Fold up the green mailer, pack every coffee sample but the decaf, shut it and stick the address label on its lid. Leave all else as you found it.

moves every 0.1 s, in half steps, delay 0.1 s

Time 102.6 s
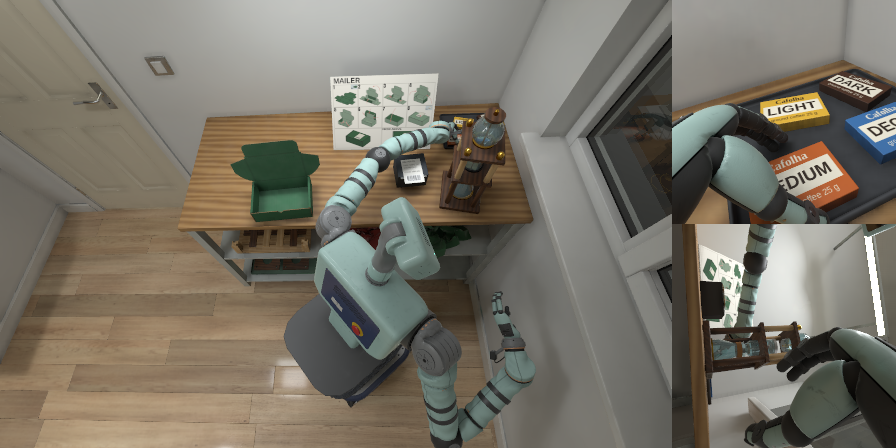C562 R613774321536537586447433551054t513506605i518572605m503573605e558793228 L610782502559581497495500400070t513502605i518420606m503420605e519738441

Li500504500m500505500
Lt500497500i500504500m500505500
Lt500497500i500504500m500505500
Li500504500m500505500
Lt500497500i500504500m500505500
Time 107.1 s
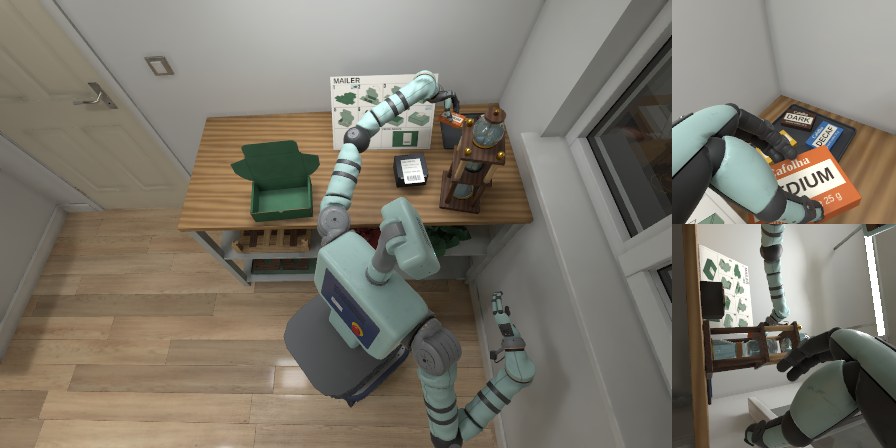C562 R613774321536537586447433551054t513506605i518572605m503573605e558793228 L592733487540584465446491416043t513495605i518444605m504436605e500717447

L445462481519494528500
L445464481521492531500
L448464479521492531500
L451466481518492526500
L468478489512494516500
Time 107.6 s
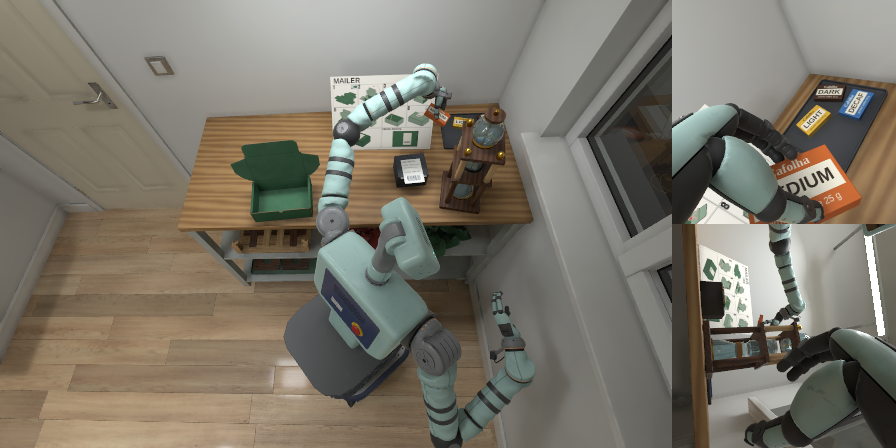C562 R613774321536537586447433551054t513506605i518572605m503573605e559793228 L577723482517597483453493412043t513495605i518444605m504436605e493707446

hold
L498498499499500502500
hold
L498496499
hold
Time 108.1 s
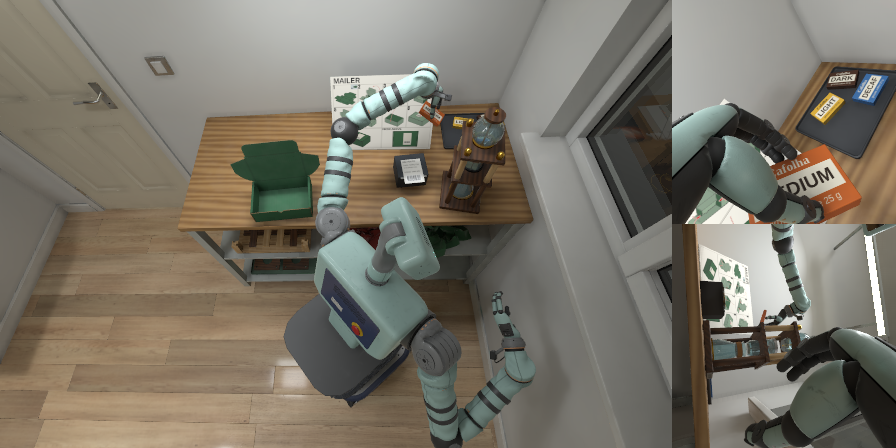C562 R613774321536537586447433551054t513506605i518572605m503573605e559793228 L573721481511599488456494411043t513495605i518444605m504436605e491705445

L498500499500502500500
L508526508496514501500
L521552516489524501500
L526566518485530500500
L525568515486530498500
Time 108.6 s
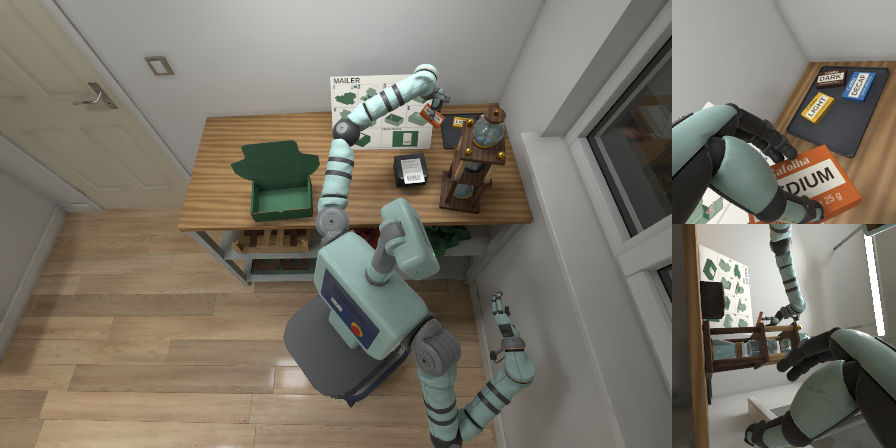C562 R613774321536537586447433551054t513506605i518572605m503573605e559793228 L575727483508598483447490416043t513495605i518443605m504436605e494708446

L524568504488528492500
L522570496487526486500
L521572491486524482500
L522574489486524482500e502550509
L524576488484524481500
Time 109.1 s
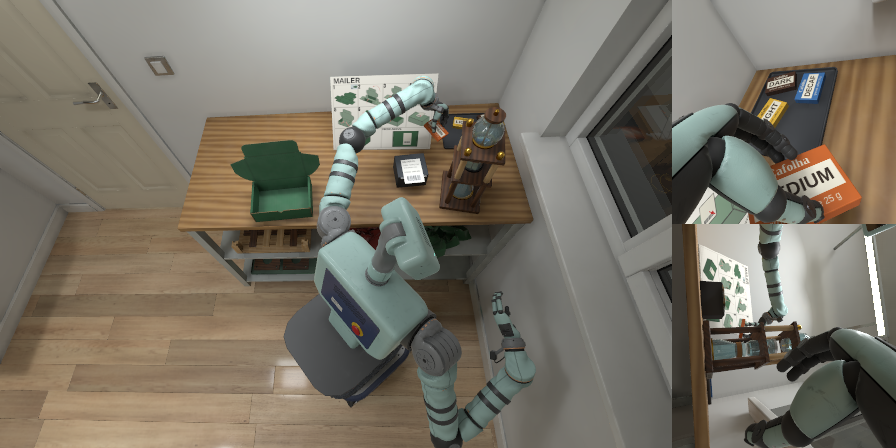C562 R613774321536537586447433551054t513506605i518572605m503573605e558793228 L583747484510594468426486434043t513495605i518443605m504436605e497721449

L525576486484524481500
L523576485487524480500
L520576487488522482500
L515574492491516487500
L508570494494510492500
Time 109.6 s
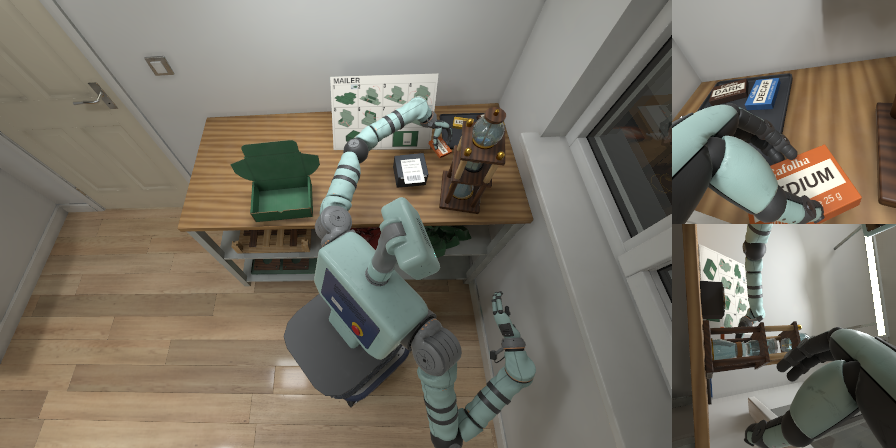C562 R613774321536537586447433551054t513506605i518572605m503573605e559793228 L590769480516587453411492455043t513495605i518443605m504436605e501737450

L501548496
L499524498
L499512498
L499508498
L497504497
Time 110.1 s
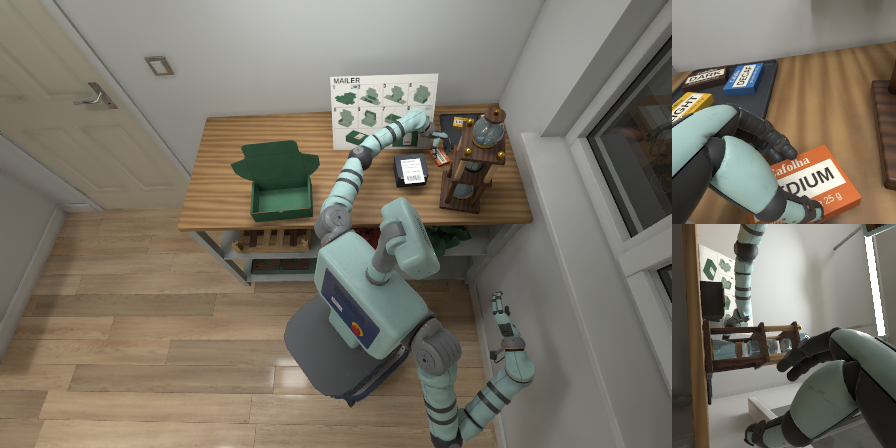C562 R613774321536537586447433551054t513506605i518572605m503573605e559793228 L591781480517585450409494459043t513495605i518444605m504436605e504745448

hold
hold
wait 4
L496494499
hold
hold
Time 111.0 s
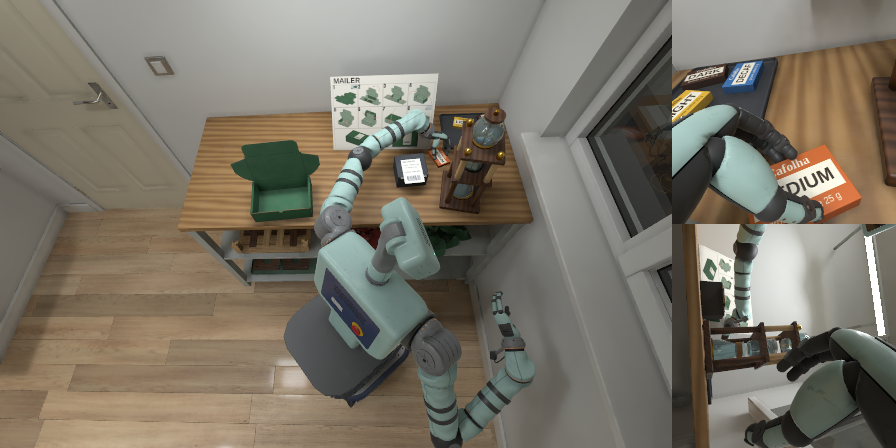C562 R613774321536537586447433551054t513506605i518572605m503573605e559793228 L591782480517585450409494459043t513495605i518444605m504436605e504745448

hold
Lt500495500i500503499m500499500
L497494497t500500501i500493501m500492501
L488492497504506495500t500505500i500480501m500486501
L482492497511512491500t500508499i500477500m500485500
L486494496518510496500
L495496495521504506500
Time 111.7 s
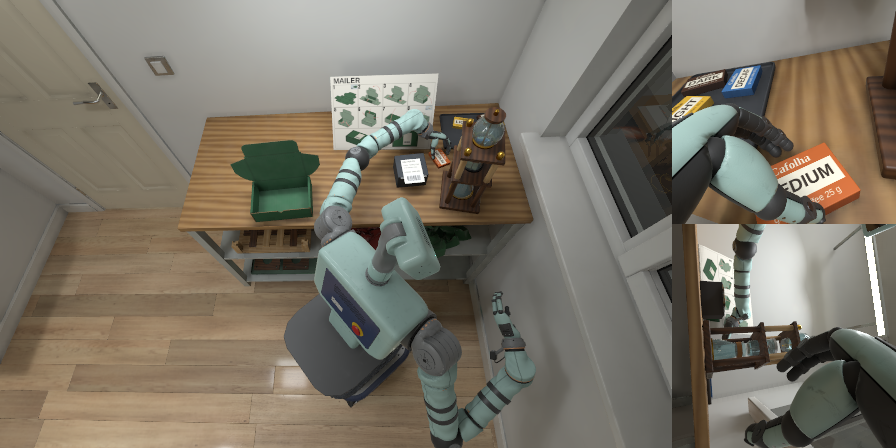C562 R613774321536537586447433551054t513506605i518572605m503573605e559793228 L589781479518586452407499463060t512498605i518428606m503425606e500745449

L500498494525500509500m500498500e491480504
L500498494525500509500
L499504496525500509500
L499510496521500508500
L499510496515500506500
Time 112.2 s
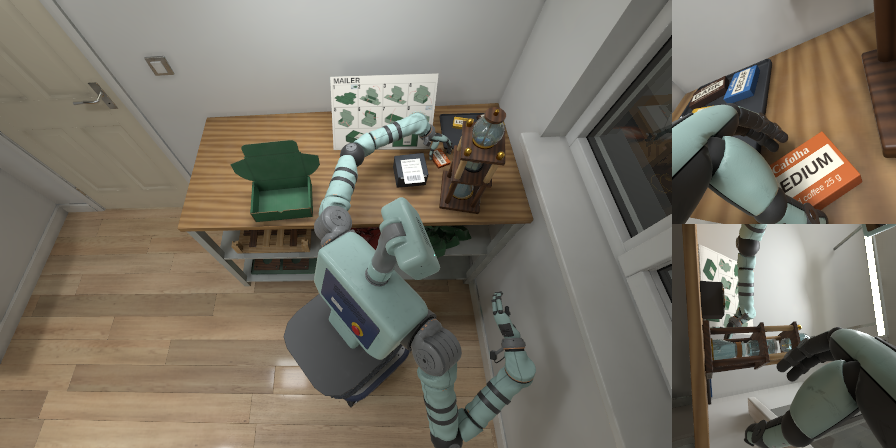C562 R613774321536537586447433551054t513506605i518572605m503573605e559793228 L589782479511596473407500464070t512502604i518420605m503419605e497741451

L499508498512500503500
L499504498506500502500
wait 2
Lt500496500i500503500m500503500
Lt500494500i500506500m500505500
Lt500494500m500505500
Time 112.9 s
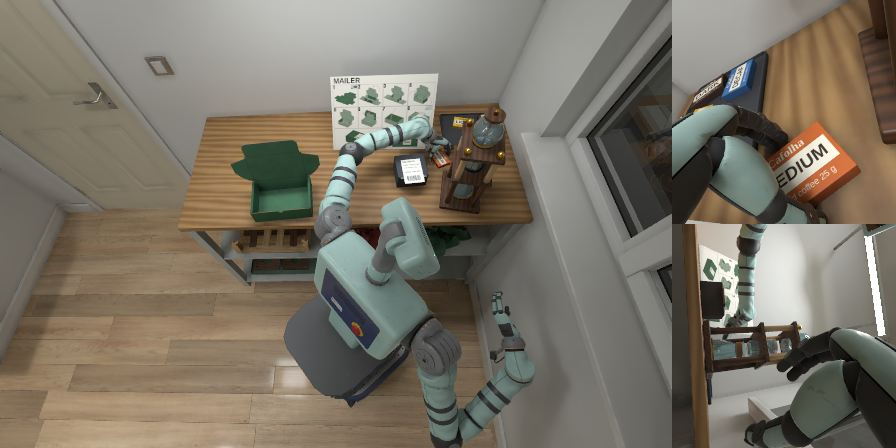C562 R613774321536537586447433551054t513506605i518572605m503573605e559793228 L589785479508598481407500464069t512501604i518420605m503420605e496741451

Lt500494500i500506500m500505500
Lt500494500i500506500m500505500
Lt500494500i500506500m500505500
Lt500499500i500501500m500505500
Lm500505500
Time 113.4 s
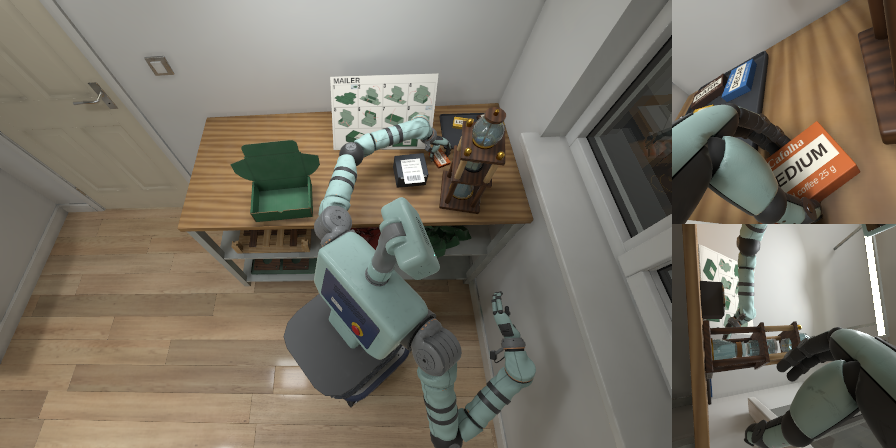C562 R613774321536537586447433551054t513506605i518572605m503573605e559793228 L589785479508598481407500465053t512494604i518428605m504428605e496741451

Lt500495500i500503500m500501500
Lt501490500i500506500
Lt501485500i499508500m500502500
Lt501487500
Lm500504499
Lt500489499i500509499m500505499
hold
